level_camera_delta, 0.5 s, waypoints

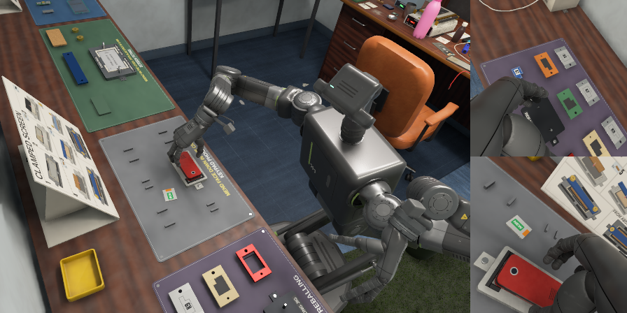R -58 828 753, 0 100 0, -85 0 -52, 59, tips 15 10 124, 24 84 126, 6 84 125, -10 40 66, -21 39 60. L 291 640 313, -77 63 13, -20 -42 88, 96, tips 15 12 123, 21 -106 124, 4 -106 125, -13 -107 122, -28 -104 102. Base. Camera 1746, 8 73 68, 99 -11 0

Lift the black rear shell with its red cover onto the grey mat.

R500530497500499500501t500500500i500500500m500500500r500500500l500500500 L500500500500500500500 B500500500
